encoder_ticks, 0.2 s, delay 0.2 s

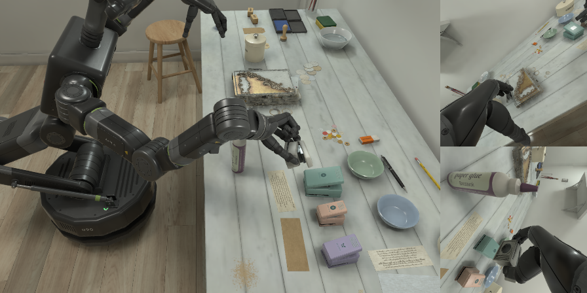R joints 106 39 -4 59 54 -94 -101, 748 -485 899, 73 -32 -61, 28 95 -15, 48, tips 15 16 124, 24 78 125, 7 80 125, -10 43 56, -22 42 51. L joints 153 6 -74 81 -93 106 -106, 537 -51 989, 0 0 -100, -100 0 0, 96, tips 15 12 123, 21 -106 124, 4 -106 125, -13 -107 122, -28 -104 102. Torso joints 31. Camera 536 -1036 1503, 4 69 -72, 100 -5 0
3253,2491,1998,2723,2666,975,894,48,15,16,124,24,78,125,7,80,125,-10,43,56,-22,42,51,3794,2121,1208,2968,988,3251,843,96,15,12,123,21,-106,124,4,-106,125,-13,-107,122,-28,-104,102,31

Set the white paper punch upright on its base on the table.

2934,2564,2258,2890,2864,1056,716,33,16,45,117,23,66,123,6,63,120,-11,43,56,-21,41,51,3792,2122,1208,2969,988,3251,843,96,15,12,123,21,-106,124,4,-106,125,-13,-107,122,-28,-104,102,31
